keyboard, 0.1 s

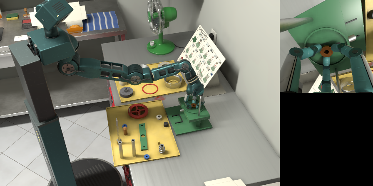R 248 1251 1374, 0 100 -2, -77 2 64, 27, tips 0 -22 153, 19 11 152, -19 11 152. Base. Camera 1356, -3 64 77, 100 4 0

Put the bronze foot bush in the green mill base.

> z2 thumb 0 -1 0 index 2 1 0 middle -1 0 0
